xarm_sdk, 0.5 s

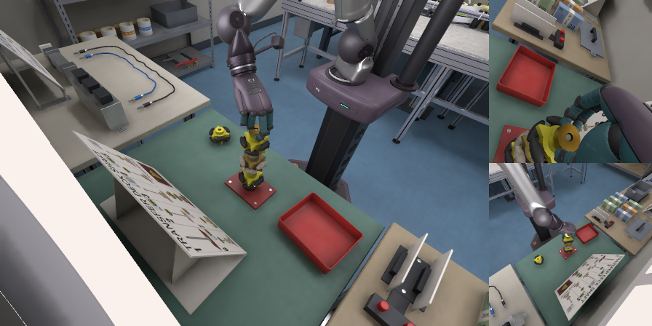R 520 63 247, 0 0 -100, 21 98 0, 26, tips 15 24 124, 25 64 125, 6 66 125, -10 43 56, -22 42 51. Camera 853 411 655, -44 -51 -74, -79 61 4
arm.set_servo_cartesian([519.9, 62.9, 246.6, 180.0, 0.0, 168.0])
arm.set_gripper_position(230)
arm.move_thumb(14.9, 24.0, 123.9)
arm.move_index(24.5, 64.3, 125.5)
arm.move_middle(6.1, 65.8, 124.9)
arm.move_ring(-10.5, 42.7, 55.7)
arm.move_little(-22.0, 41.7, 51.1)

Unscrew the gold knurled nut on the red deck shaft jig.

arm.set_servo_cartesian([520.4, 60.9, 246.8, 179.9, 0.4, 238.5])
arm.set_gripper_position(100)
arm.move_thumb(16.0, 54.4, 112.9)
arm.move_index(21.3, 47.2, 119.5)
arm.move_middle(5.4, 51.6, 118.8)
arm.move_ring(-10.3, 42.6, 55.7)
arm.move_little(-21.4, 41.3, 51.5)
